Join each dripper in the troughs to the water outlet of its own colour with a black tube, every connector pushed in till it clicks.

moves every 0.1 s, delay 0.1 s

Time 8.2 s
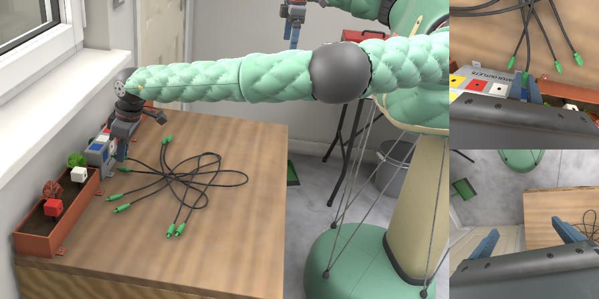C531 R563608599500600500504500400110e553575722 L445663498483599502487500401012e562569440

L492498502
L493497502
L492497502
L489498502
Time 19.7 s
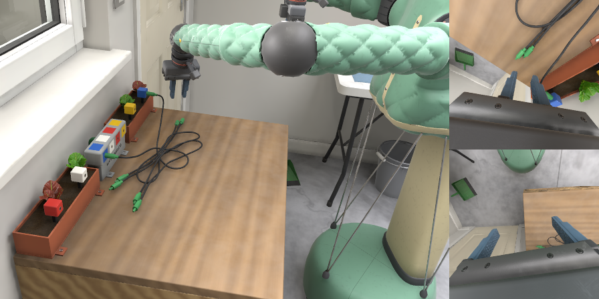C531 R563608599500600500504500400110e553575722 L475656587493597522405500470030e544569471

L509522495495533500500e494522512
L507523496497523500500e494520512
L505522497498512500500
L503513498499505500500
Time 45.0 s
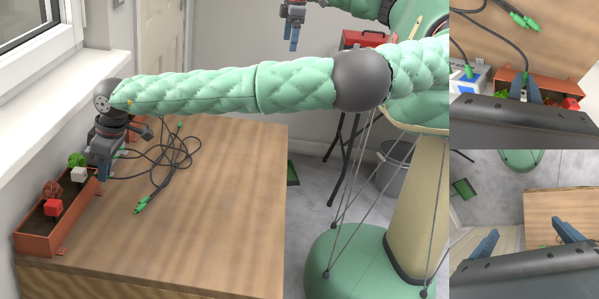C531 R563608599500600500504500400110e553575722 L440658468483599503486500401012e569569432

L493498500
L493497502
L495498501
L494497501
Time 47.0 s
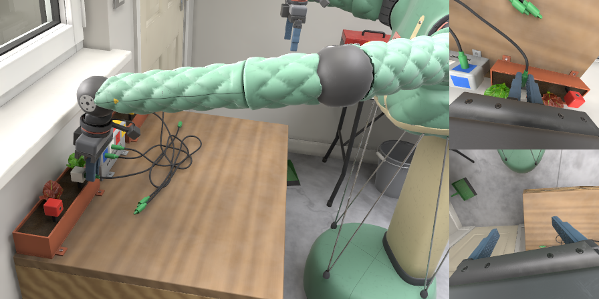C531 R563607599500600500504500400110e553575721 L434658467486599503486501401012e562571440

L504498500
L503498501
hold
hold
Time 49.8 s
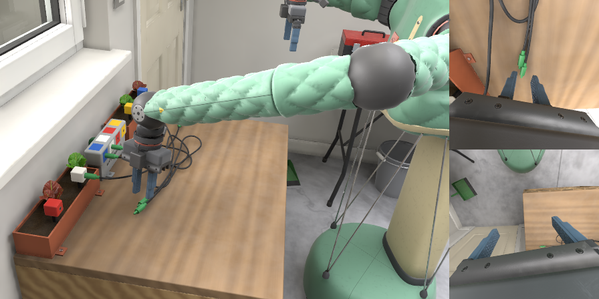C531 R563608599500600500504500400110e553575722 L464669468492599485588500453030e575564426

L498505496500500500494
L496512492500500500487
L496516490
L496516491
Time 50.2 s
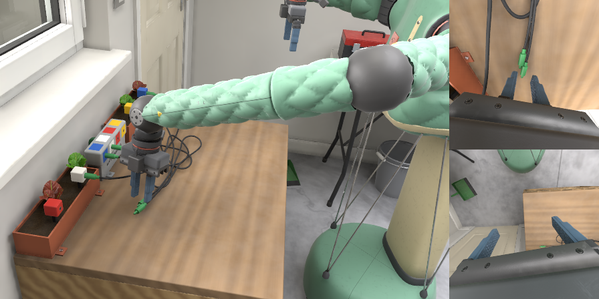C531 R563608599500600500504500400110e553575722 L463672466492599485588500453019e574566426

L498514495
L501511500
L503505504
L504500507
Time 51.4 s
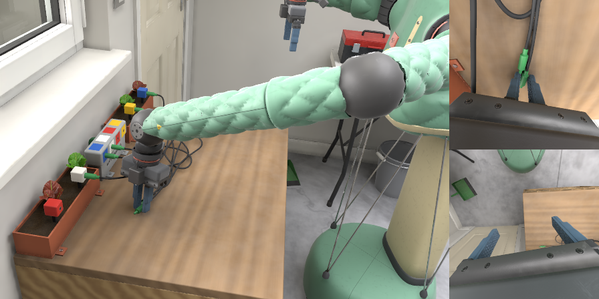C531 R563608599500600500504500400110e553575722 L463679467492599485588500453017e573570427

hold
hold
hold
hold
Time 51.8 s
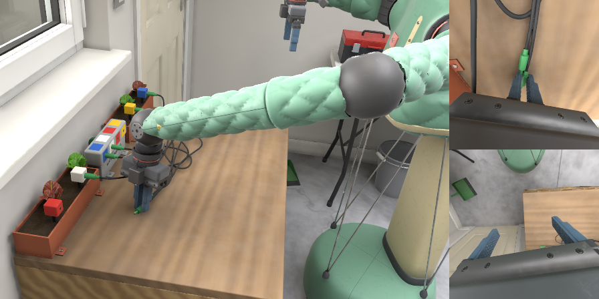C531 R563608599500600500504500400110e553575722 L463679467492599485588500453012e573570427

hold
L501484501
L500469500500502500500
L499454497500513501500e504487497
L497447493499524500500e508483495
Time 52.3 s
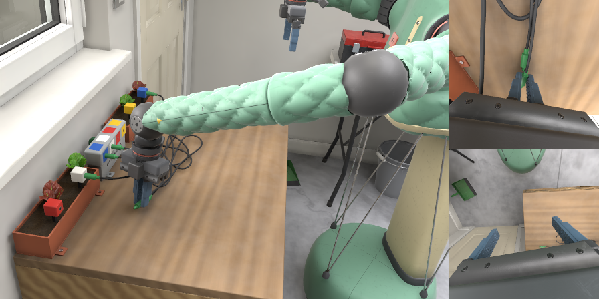C531 R562608599500600500504500400110e553575722 L463673467492599485588500452012e574567426

L493445484500531500500e508487494
L488451473500534500500e509494493
L483461461500536500500e507501494
L481474455500536500500e500508498
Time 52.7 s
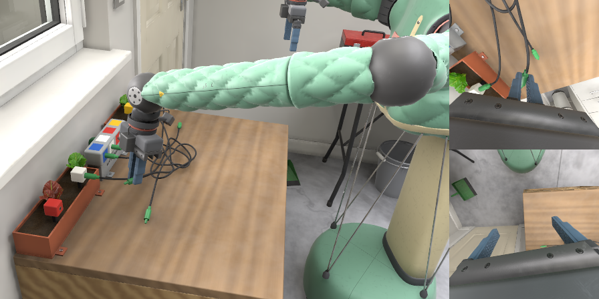C531 R563608599500600500504500400110e553575722 L460652460486598490560500420012e581560421

L477485452500536500500e494514503
L475496453499535500500e484519510
L475512468499531501500e477524516
L476526485499526501500e470527523
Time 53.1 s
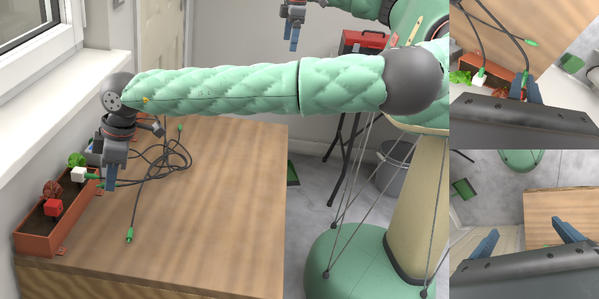C531 R563608599500600500504500400110e554575722 L449645439483599499512501401012e582564420

L478528496499516501500
L481520502499506501500
L486510503
L489504503
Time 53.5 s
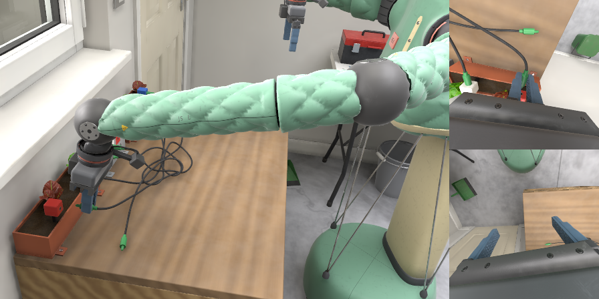C531 R562608599500600500504500400110e554575722 L441655435483598503487501401012e574572426

L495499501
L499499502
hold
hold
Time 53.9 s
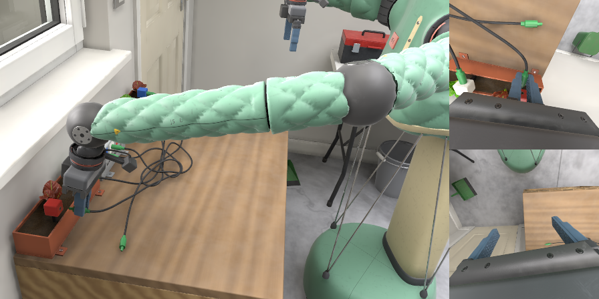C531 R563608599500600500504500400110e553575722 L436658436482598502487500401012e571574429

hold
L501497501
hold
L500496500
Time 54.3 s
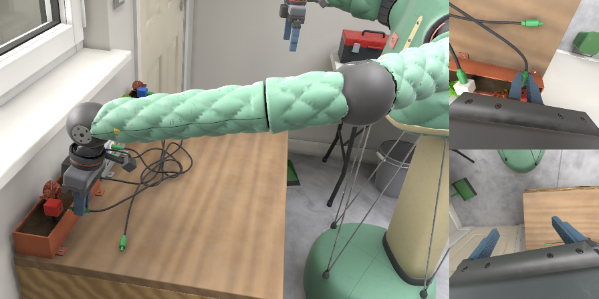C531 R563608599500600500504500400110e553575722 L436658436482598502487500401012e571574429

hold
L501497501
hold
hold
L500498498
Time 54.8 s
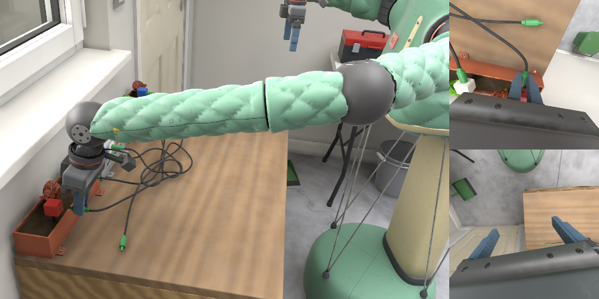C531 R563608599500600500504500400110e553575722 L436658436482598502487500401012e570574430

L498498496
L495498497
L493498500
L494498502
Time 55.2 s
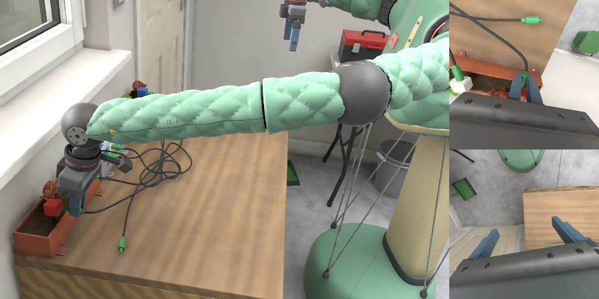C531 R563608599500600500504500400110e553575722 L434658435483598503487500401012e569575431

L495497501
L494497502
L492498502
L489498502
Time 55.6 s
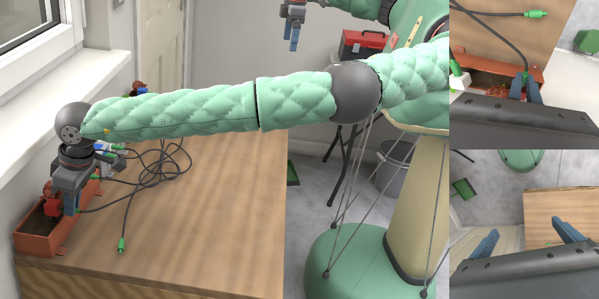C531 R563608599500600500504500400110e553575722 L431658435483599502487500401012e566576434

L486498503
L487498502
hold
Re500502500 L498498500e494503507
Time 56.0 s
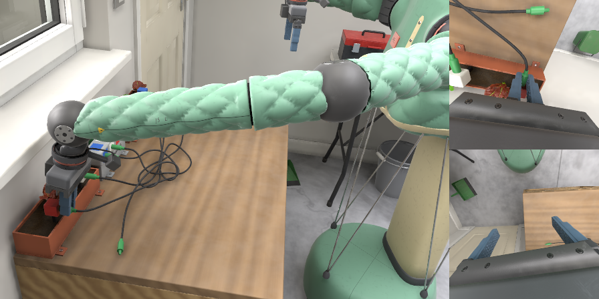C531 R563607599500600500504500400110e553575722 L429658435485599503486501401012e562578439

L504498499
L505498500
hold
hold
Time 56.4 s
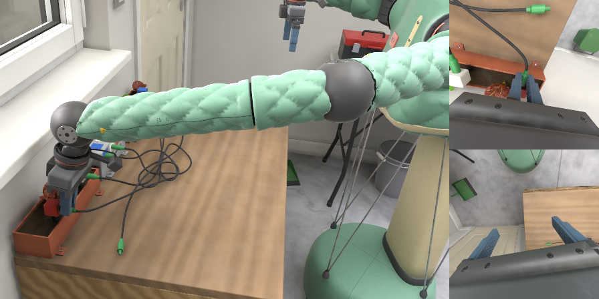C531 R562608599500600500504500400110e553575722 L429658435483598502487500401012e564576436

L501498502500501500518
hold
L501497502
L502495501
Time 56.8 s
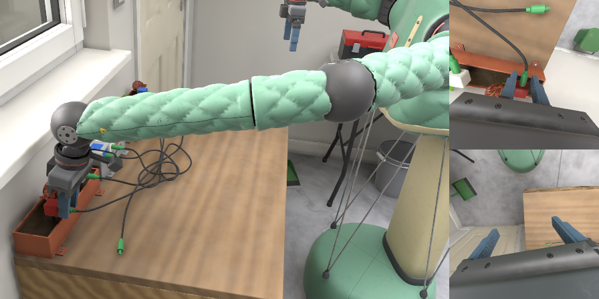C531 R563608599500600500504500400110e554574722 L429658435483598502486500401029e564576436

L507487500
L514478499500498500500
L520474499500488500500e508485492
L523475498500477500500
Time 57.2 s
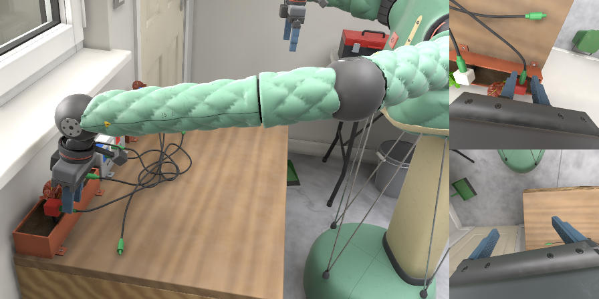C531 R563608599500600500504500400110e553574722 L433653435483598502490500401030e568574433

L523482499500470500500
L522490500500466500500
L521499500500465499500e503495499
L520503501500465500500e499497501
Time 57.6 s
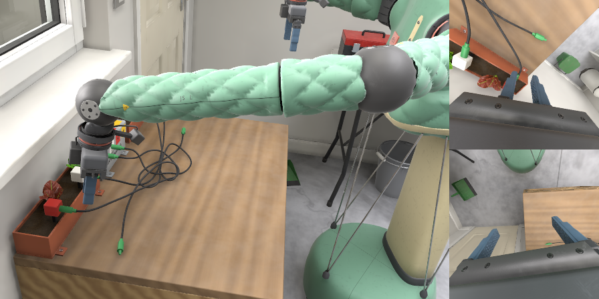C531 R563608599500600500504500400110e554574722 L442647434483598494534500406030e575565425

L520508501500464500500e497498503
L519510501500464500500e495500505
L517512501500464500500
L516515501500465500500
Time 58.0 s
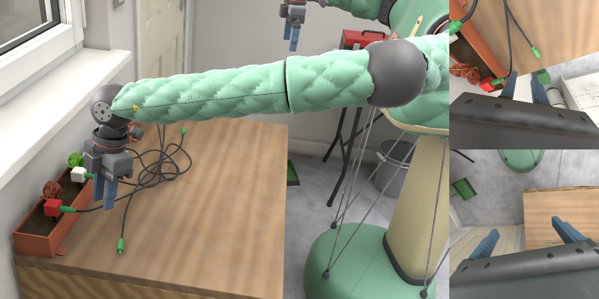C531 R563608599500600500504500400110e554574722 L450651434489598486577500436030e578562423

L514516501500465500500e488508510
L512516501500465500500e486511511
L510516502500466500500e486522509
L509519502500467500500
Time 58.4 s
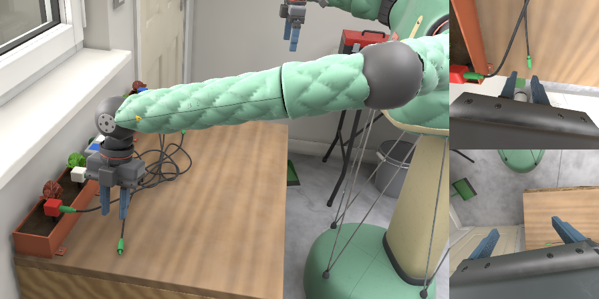C531 R563608599500600500504500400110e554574722 L455659434497598483598500483030e577563424

L507521501500477500500
L504520501500487500500
L503512501500494500500
hold
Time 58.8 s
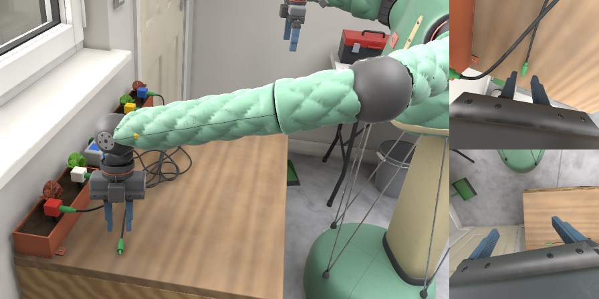C531 R563608599500600500504500400110e553574722 L457669434502598483599500512030e575570425

hold
hold
L501508500
L501517499
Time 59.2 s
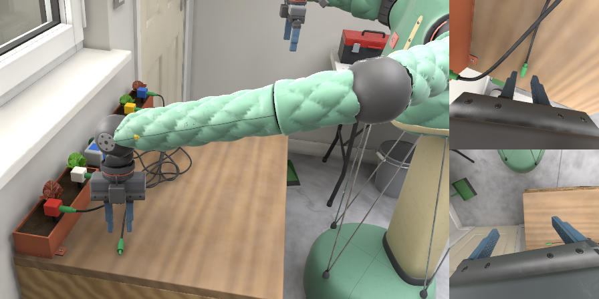C531 R563608599500600500504500400110e554574722 L457669434502598483599500513030e575570425

L502521498
L501517498e490514510
L502512498e490510510
L502506499500500500470
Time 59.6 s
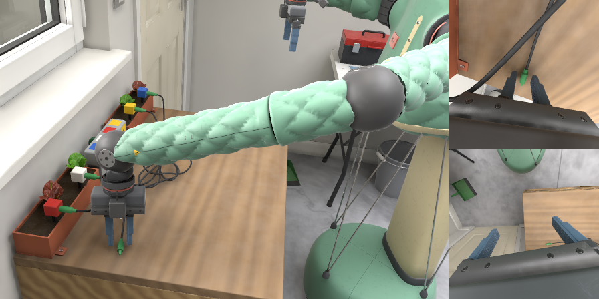C531 R562608599500600500504500400110e553574722 L457678433502598483599500513030e574575426

L501501500
L501499501
hold
L501496501
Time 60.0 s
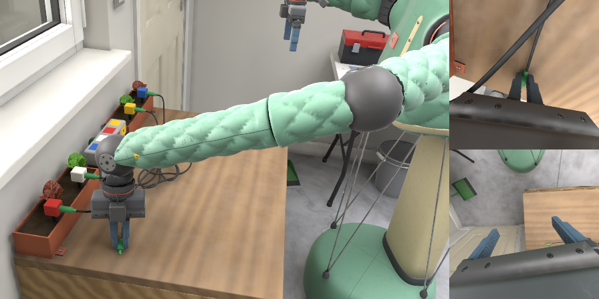C531 R563608599500600500504500400110e554574722 L457679433503599483599500513012e573575427

L501485502
L501471505500502501500
L502456514500510501500
L502450525500519500500e500479502
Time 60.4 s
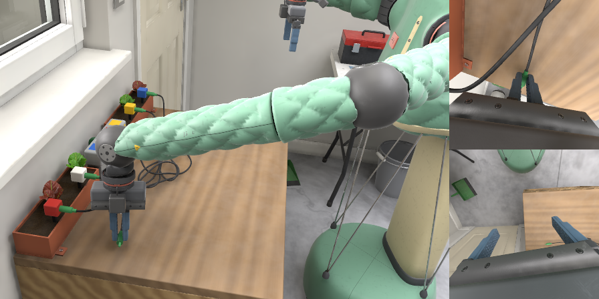C531 R562608599500600500504500400110e553574722 L457672434501599483600500510011e575573425

L502458539500526499500
L502470550500531499500
L502483557500534500500e492494509
L502491559500534500500e488497512
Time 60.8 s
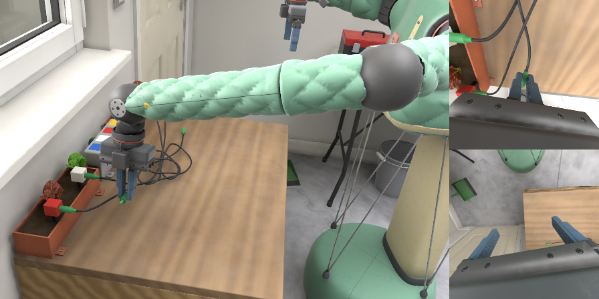C531 R563608599500600500504500400110e554574722 L458657449496599483597500476011e577564424

L503494561500534500500e485501514
L504496560500534500500e484503515
L503495562500535500500e483502517
L503495562500534500500e481502519
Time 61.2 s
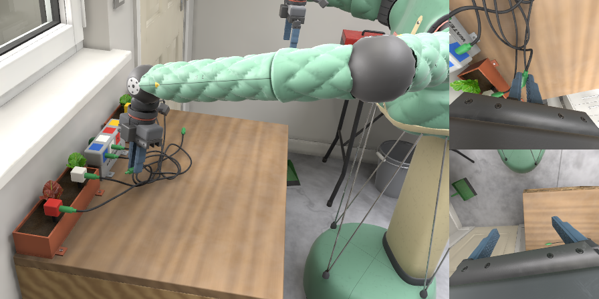C531 R563608599500600500504500400110e553574722 L459655473488598487573500431011e575561427

L503496560501533500500e480504520
L503496562501534500500e479505522
L502498561500534500500e478507524
L500501559500532500500e476508527
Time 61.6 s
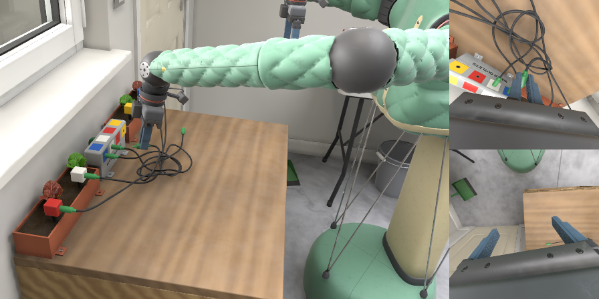C531 R563608599500600500504500400110e553574722 L460654503483598496523500403011e569561433

L493509549501526500500
L486517539501520500500
L482520522500511500500
L480515510500504500500
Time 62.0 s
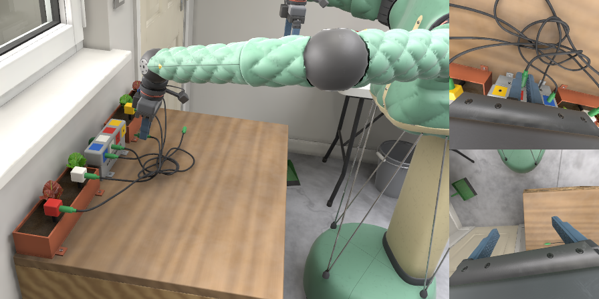C531 R563608599500600500504500400110e553574722 L455659522483598502488500401011e560565443

L483507503
L488503502e488509517
L494499500
hold
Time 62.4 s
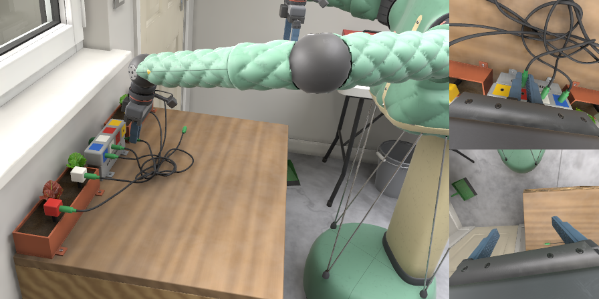C531 R563608599500600500504500400110e553574722 L449663524483599503487500401011e555569449

hold
hold
hold
hold
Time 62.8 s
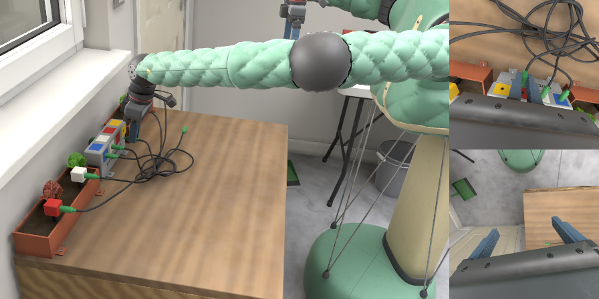C531 R563608599500600500504500400110e553574722 L448663524483598503487500401011e555568450

L501499500
hold
L501499500
hold
hold
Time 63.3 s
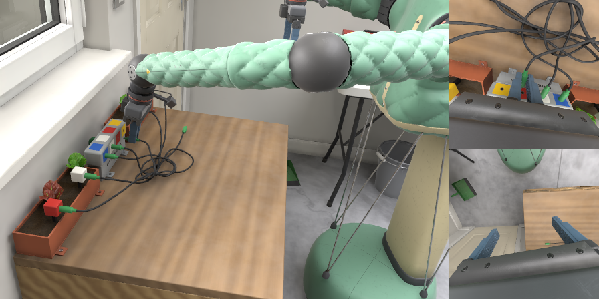C531 R563608599500600500504500400110e553574722 L448663524483598502487500401011e555568450

hold
L500498498
L498497496
L495497496
L493498499
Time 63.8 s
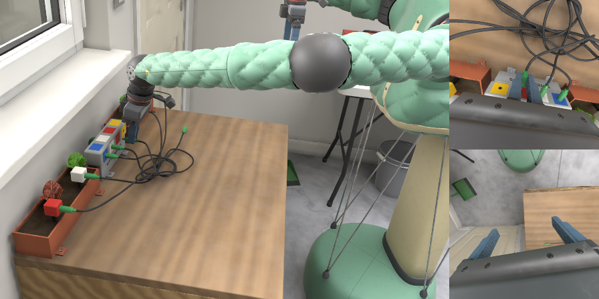C531 R563608599500600500504500400110e553574722 L447663522483599503487500401011e555569449

L493499501
L494498501
L493498501
L492498502
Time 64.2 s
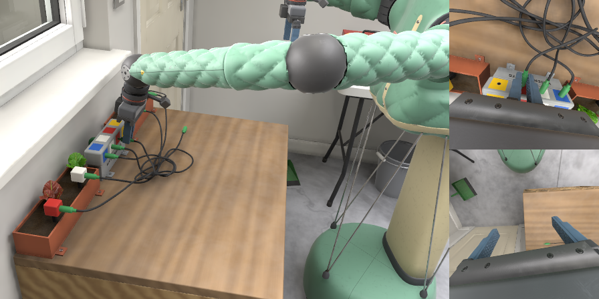C531 R563608599500600500504500400110e553574722 L444663523483599503486500401011e554570451

L489499502
L487499502500500501500
L489499501
hold
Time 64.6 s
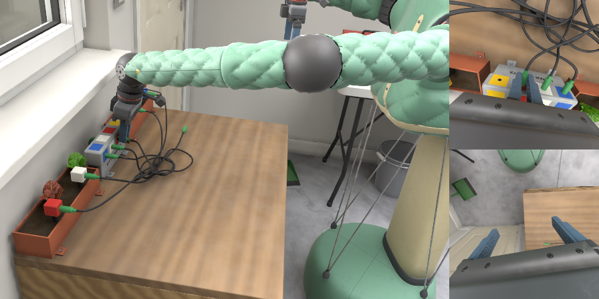C531 R563607599500600500504500400110e553574722 L442663523485599502486500401011e552571455

L498499499e497501505
L503499499
L504499499
hold
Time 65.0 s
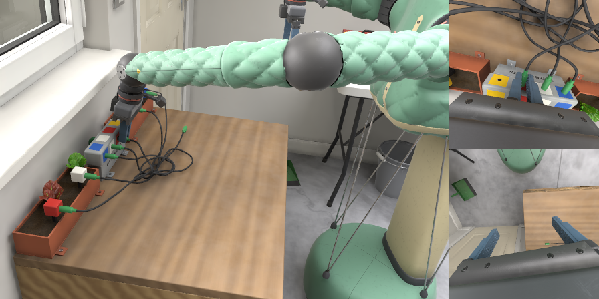C531 R562608599500600500504500400110e553575722 L442663523483599502486500401011e552570454

hold
L502499501500500500519
L501499501
hold
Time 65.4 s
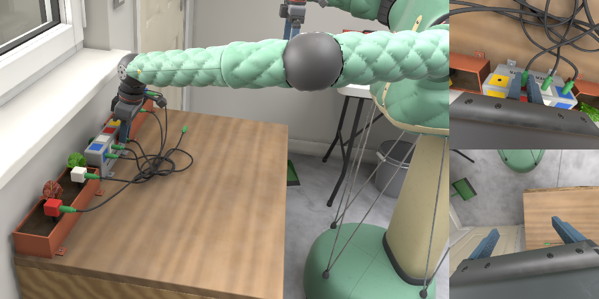C531 R563608599500600500504500400110e553574722 L442663523483598503486500401024e553570453

L502496500
L507486500
L513474502500502500500
L522463508500510500500
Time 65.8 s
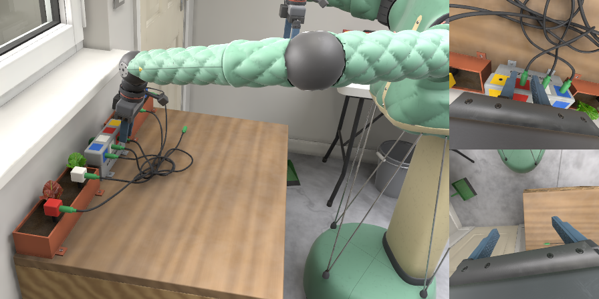C531 R562608599500600500504500400110e553574722 L443660523483598503486500401030e553569452

L530461517500520500500e507485492
L533468528500528500500e504490496
L534481537500534500500e499498502
L532495542500537499500e493506509
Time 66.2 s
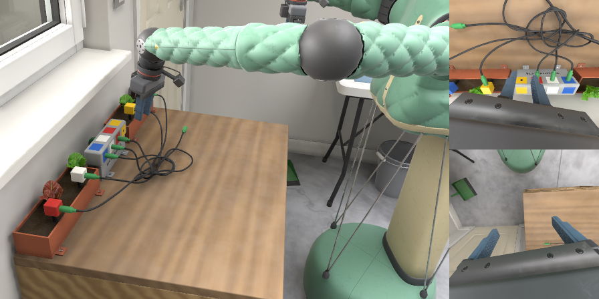C531 R563607599500600500504500400110e553574722 L456646532484598508455500411030e558561447

L531503546500538499500
L530507547500538500500
L530509545500537500500e486514519
L528513543500536500500e485516521
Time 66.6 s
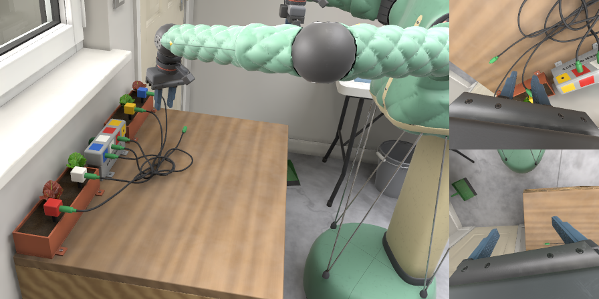C531 R562608599500600500504500400110e553574722 L468648551491598515415500448030e556563449

L528519542500537500500e483521524
L524528535500536500500e484527523
L520536529500533500500e485529523
L512536517501520500500e488527519
